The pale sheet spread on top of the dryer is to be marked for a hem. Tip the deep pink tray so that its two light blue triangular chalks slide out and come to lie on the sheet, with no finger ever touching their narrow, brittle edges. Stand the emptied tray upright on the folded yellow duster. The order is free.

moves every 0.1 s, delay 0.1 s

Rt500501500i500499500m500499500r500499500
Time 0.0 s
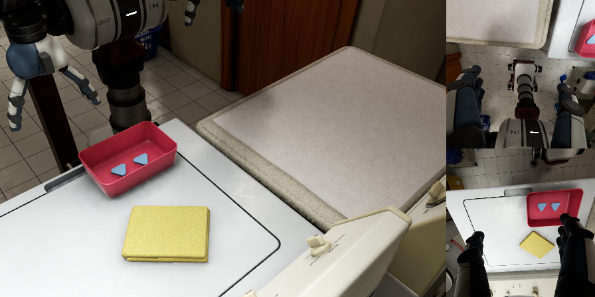C543 R420614401500600500576500565126t500425645i523574647m500574647r477574647e361563454 L494606492500600500424500435126t500576645i523426647m500426647r477426647e519568565

R500500500500498500500t500509500i500491500m500491500r500491500
R500501500499496499500t500512500i500488500m500488500r500488500
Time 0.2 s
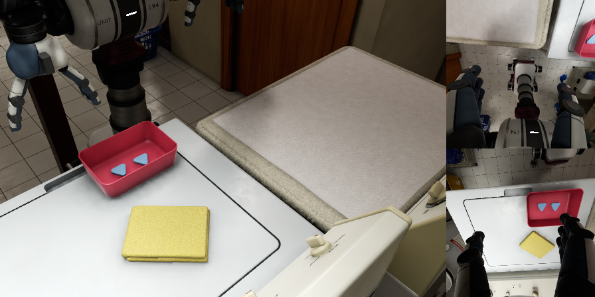C543 R420614401500600500575500566126t500426645i523572647m500572647r477572647e361563454 L494606492500600500424500435126t500576645i523426647m500426647r477426647e519568565

R500503501498491498500t500511499i500489499m500489499r500489499
R499504502497486497500t500508499i500490499m500490499r500490499
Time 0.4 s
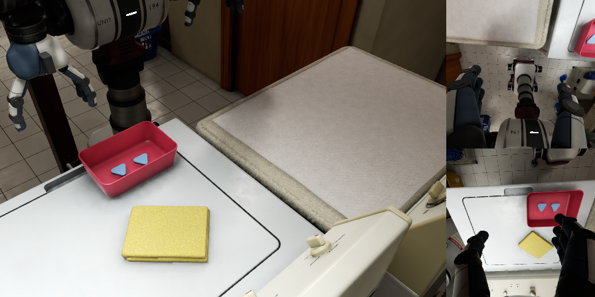C543 R420615401501600499573500569111t500434646i523563647m500563647r477563647e360563454 L494606492500600500424500435126t500576645i523426647m500426647r477426647e519568565

R499505503495481497500t500507500i500489500m500489500r500489500
R499506503494477496500t500506500i500488500m500488500r500488500
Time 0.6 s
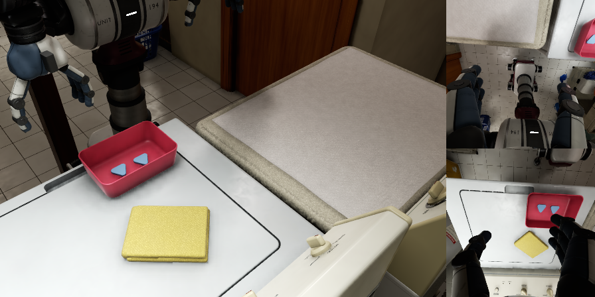C543 R420616402504600497564500577101t500439645i523557646m500557646r477557646e357564454 L494606492500600500424500435126t500576645i523426647m500426647r477426647e519568565

R499507503493475496500t500506500i500488500m500488500r500488500
R499508503493475496500t500507499i500488500m500488500r500488500
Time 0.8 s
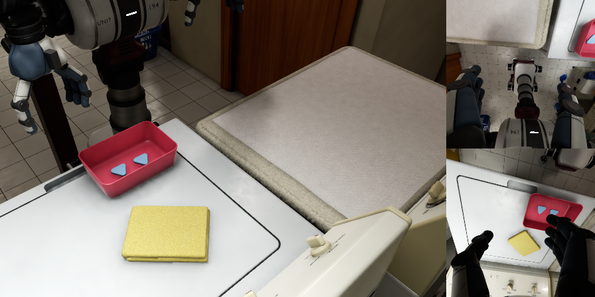C543 R420617402507599493549503587090t500442645i523550647m500550647r477550647e353565454 L494606492500600500424500435126t500576645i523426647m500426647r477426647e519568565

R499508503492475497500t500508499i500488500m500488500r500488500
R499507503492475498500t500509500i500488500m500488500r500488500
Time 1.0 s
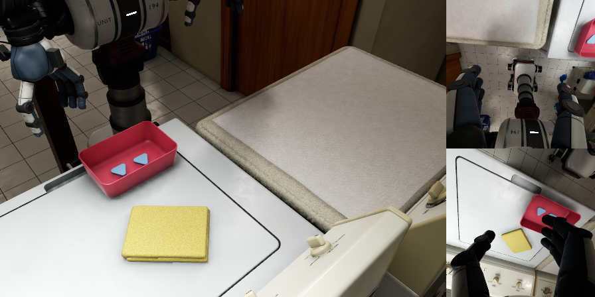C543 R420619403512599489531507595079t500446645i523542647m500542647r477542647e348567453 L494606492500600500424500435126t500576645i523426647m500426647r477426647e519568565

R499508503491475498500t500510500i500489500m500489500r500489500
R499508503491475499500t500511500i500495500m500495500r500495500
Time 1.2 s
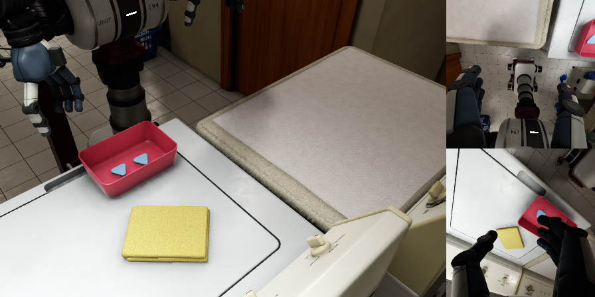C543 R420620404516598485513513598067t500451645i523535647m500535647r477535647e344569453 L494606492500600500424500435126t500576645i523426647m500426647r477426647e519568565

R499509503490475499500t500511500i500495500m500495500r500495500e480517495
R499509503490476499500t500512500i500497500m500497500r500497500e479525491
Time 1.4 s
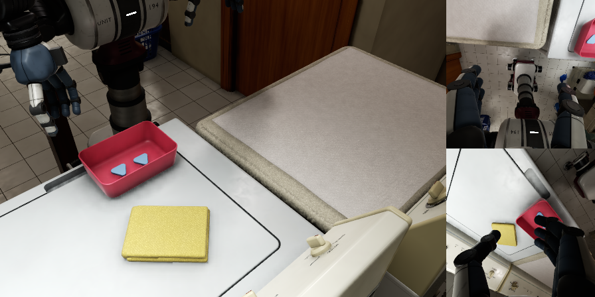C543 R420622404519596481494520598057t500457645i523532647m500532647r477532647e339572453 L494606492500600500424500435126t500576645i523426647m500426647r477426647e519568565

R499509502489476500500t500504500i500499500m500499500r500499500e480531489
R499510502489476501500t500508499i500495499m500495499r500495499e482532489
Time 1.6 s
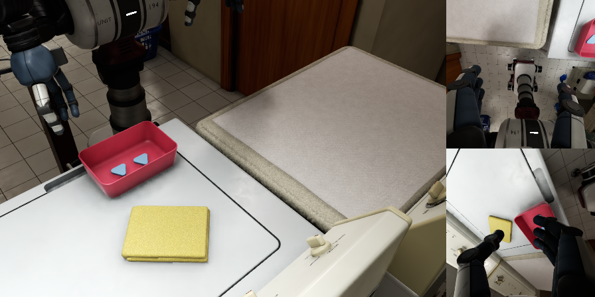C543 R419624405524594477477528593049t500463645i523530647m500530647r477530647e335577451 L494606492500600500424500435126t500576645i523426647m500426647r477426647e519568565

R499510503488477501500t500504500i500499500m500499500r500499500e484528493
R498509503487477501500t500505500e484521498
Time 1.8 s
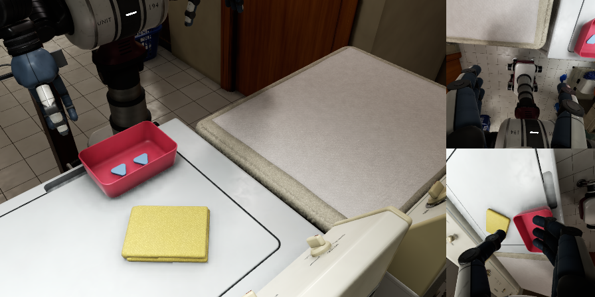C543 R419626405528592474460536584045t500465645i523528646m500528646r477528646e331584449 L494606492500600500424500435126t500576645i523426647m500426647r477426647e519568565

R498509503487477502500t500508499i500497500m500497500r500497500e485518500
R499510503487477503500t500502500i500501500m500501500r500501500
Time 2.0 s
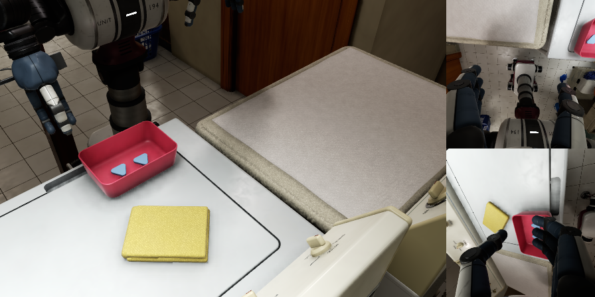C543 R419628406532590469446544572042t500468645i523528646m500528646r477528646e327589448 L494606492500600500424500435126t500576645i523426647m500426647r477426647e519568565

R500511503487478503500e487521499
R500510503486478503500e486524499
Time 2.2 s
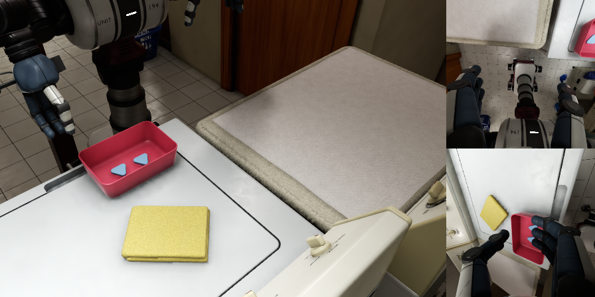C543 R419630406535587466434548557039t500471645i523527646m500527646r477527646e324592448 L494606492500600500424500435126t500576645i523426647m500426647r477426647e519568565

R499511503485478504500e487523500
R498511503485479504500
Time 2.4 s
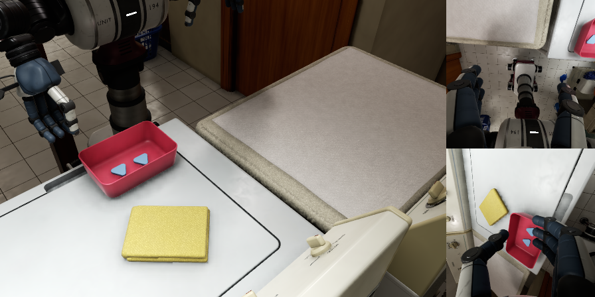C543 R419633407539584463424552539041t500470645i523529646m500529646r477529646e322597448 L494606492500600500424500435126t500576645i523426647m500426647r477426647e519568565

R499511503484480504500
R499511503484480505500
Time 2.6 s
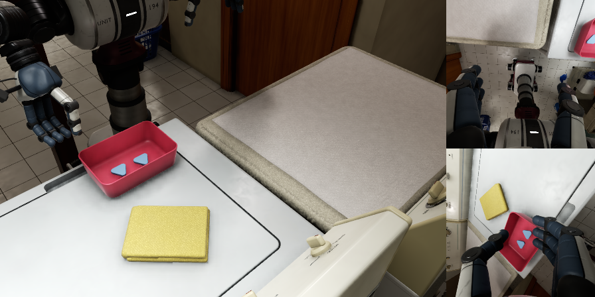C543 R419635407542581460418553521041t500470645i523529646m500529646r477529646e319602448 L494606492500600500424500435126t500576645i523426647m500426647r477426647e519568565

R499512503484480506500
R499512502483480506500
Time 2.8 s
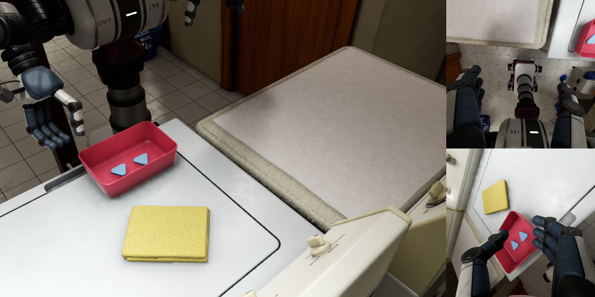C543 R419637408545578456414551501041t500470645i523529646m500529646r477529646e316606449 L494606492500600500424500435126t500576645i523426647m500426647r477426647e519568565

R499512503483481506500
R499512503482482506500
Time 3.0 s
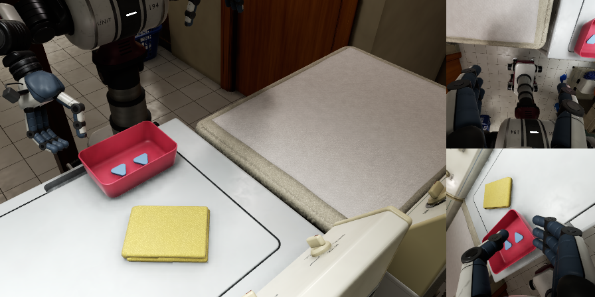C543 R419640408548574453413546482041t500470645i523529646m500529646r477529646e314610450 L494606492500600500424500435126t500576645i523426647m500426647r477426647e519568565

R499513503482482507500
R499513503482482508500
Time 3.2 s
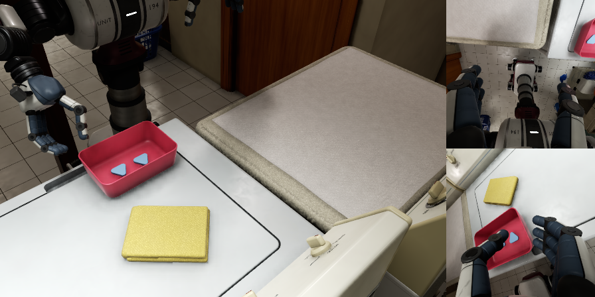C543 R418642409551570450414538464041t500470645i523529646m500529646r477529646e312615451 L494606492500600500424500435126t500576645i523426647m500426647r477426647e519568565

R500511502483484507500
R499510502485487506500
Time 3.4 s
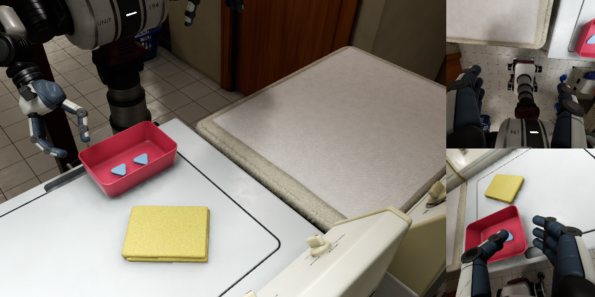C543 R418645409554566448418527449041t500470645i523529646m500529646r477529646e310619452 L494606492500600500424500435126t500576645i523426647m500426647r477426647e519568565

R499508502488490504500
R500505501492494503500
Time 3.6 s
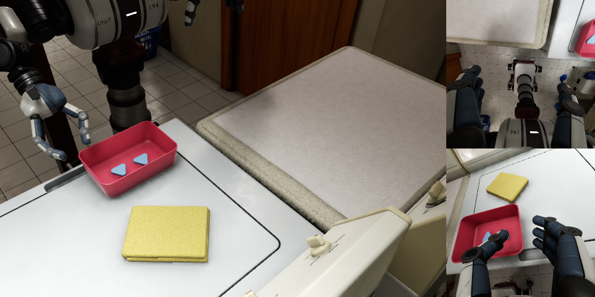C543 R418647410556563446422517439041t500470645i523529646m500529646r477529646e308622453 L494606492500600500424500435126t500576645i523426647m500426647r477426647e519568565

R500503501496497502500
hold
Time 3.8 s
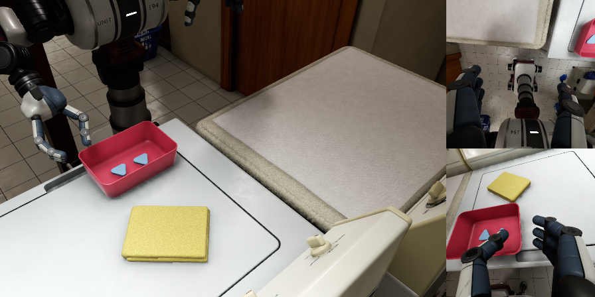C543 R418648410557561445425513436041t500470645i523529646m500529646r477529646e308625454 L494606492500600500424500435126t500576645i523426647m500426647r477426647e519568565

hold
R500500499t500501500i500499500m500499500r500499500
R502502498t500505500i500495500m500495500r500495500
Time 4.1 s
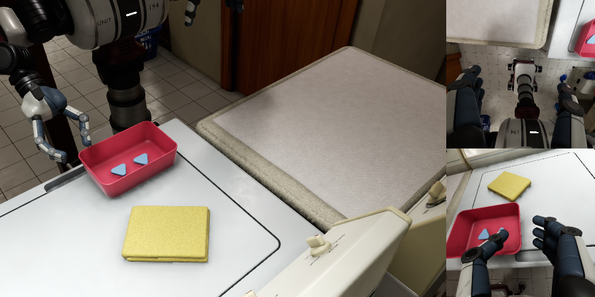C543 R418648410557561445425512435041t500470645i523529646m500529646r477529646e307625454 L494606492500600500424500435126t500576645i523426647m500426647r477426647e519568565

R505505497
R508511495t500505500i500495500m500495500r500495500
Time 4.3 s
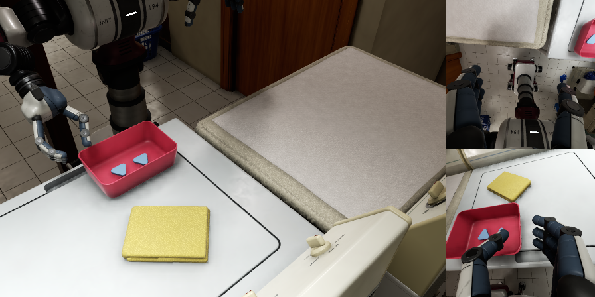C543 R419648410557561445425512435039t500471645i523528646m500528646r477528646e308624454 L494606492500600500424500435126t500576645i523426647m500426647r477426647e519568565

R510516493t500505500i500495500m500495500r500495500
R512522491t500505500i500495500m500495500r500495500
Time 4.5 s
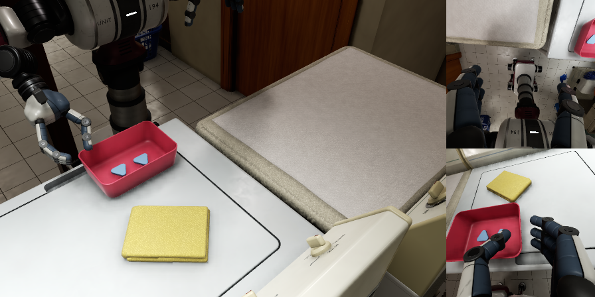C543 R420650409557561445425512435032t500474645i523524646m500524646r477524646e309622453 L494606492500600500424500435126t500576645i523426647m500426647r477426647e519568565

R512524490t500505500i500495500m500495500r500495500
R511524491t500504500i500495500m500495500r500495500
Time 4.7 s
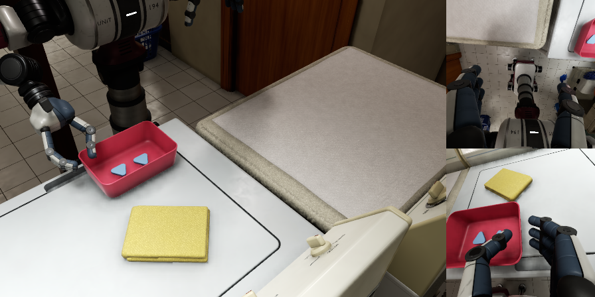C543 R423655407557561445425512435027t500477645i523521646m500521646r477521646e311619451 L494606492500600500424500435126t500576645i523426647m500426647r477426647e519568565

R509520493t500504500i500495500m500495500r500495500
R506514495t500504500i500495500m500495500r500495500
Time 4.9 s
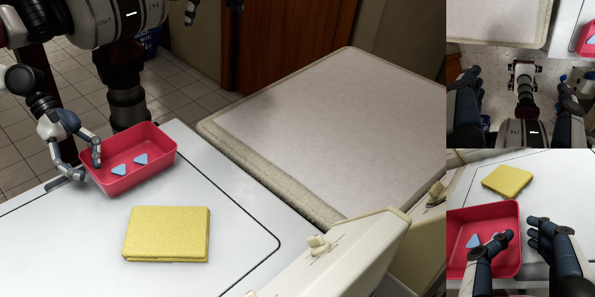C543 R425660405557561445425512435021t500479645i523518646m500518646r477518646e314616449 L494606492500600500424500435126t500576645i523426647m500426647r477426647e519568565

R503509497t500504500i500495500m500495500r500495500
R501504499t500504500i500495500m500495500r500495500
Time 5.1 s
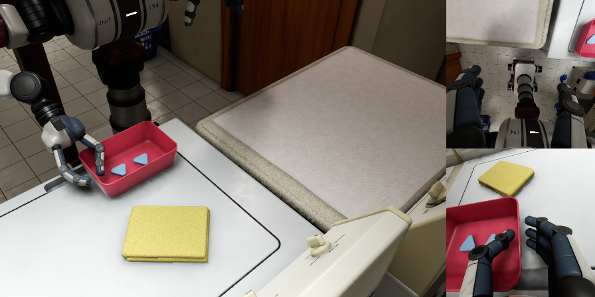C543 R427664403557561445425512435016t500481645i523515647m500515647r477515647e316614447 L494606492500600500424500435126t500576645i523426647m500426647r477426647e519568565

Rt500504500i500495500m500495500r500495500
Rt500504500i500495500m500495500r500495500
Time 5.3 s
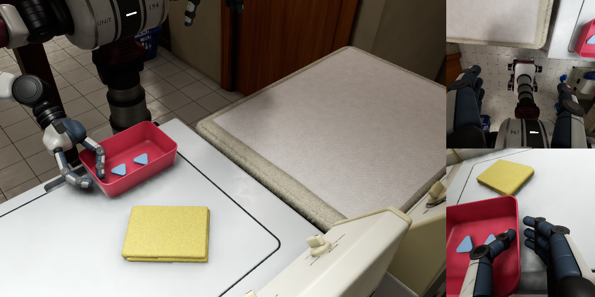C543 R427665403557561445425512435011t500484645i523513647m500513647r477513647e317614447 L494606492500600500424500435126t500576645i523426647m500426647r477426647e519568565

Rt500504500i500495500m500495500r500495500
Rt500504500i500495500m500495500r500495500
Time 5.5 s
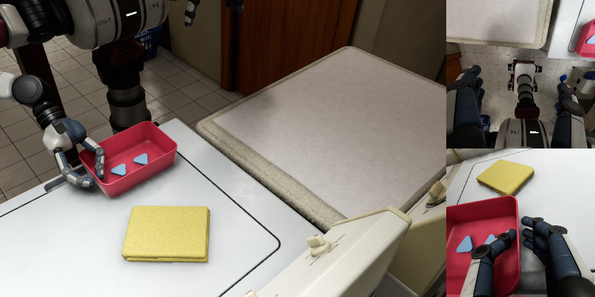C543 R427665403557561445425512435006t500486645i523510647m500510647r477510647e317614447 L494606492500600500424500435126t500576645i523426647m500426647r477426647e519568565

Rt500504500i500496500m500496500r500496500
Rt500501500i500499500m500499500r500499500
